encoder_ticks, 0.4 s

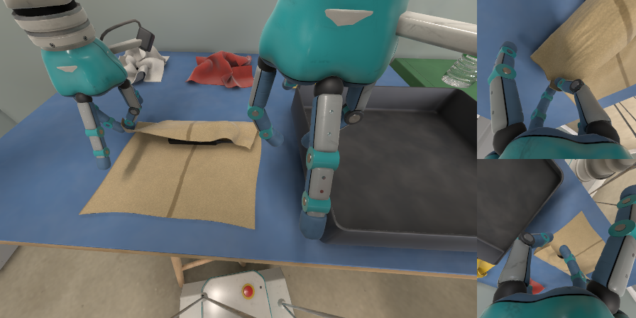R joints 77 36 -80 130 78 -86 32, 277 -89 118, 0 -1 -100, 24 97 -1, 18, tips 0 -16 123, 96 0 108, 0 16 123, -92 0 112. L joints 71 43 -82 105 -104 76 -19, 410 144 48, 0 0 -100, -11 -99 0, 0, tips 0 5 123, 76 0 122, 0 -7 124, -81 0 120. Torso joints 467. Base. Head -9 52. Camera 151 -11 253, 61 -9 -79, -15 -99 0
2927,2463,1141,3525,2937,1064,2416,18,0,-16,123,96,0,108,0,16,123,-92,0,112,2856,2536,1110,3240,865,2916,1831,0,0,5,123,76,0,122,0,-7,124,-81,0,120,467,0,0,2048,1950,2636

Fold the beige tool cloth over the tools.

2927,2463,1141,3525,2937,1064,2416,19,0,-16,123,96,0,109,0,17,123,-95,0,109,2849,2540,1104,3252,856,2910,1824,0,0,-10,114,76,0,122,0,14,109,-85,0,117,467,0,0,2048,1950,2636
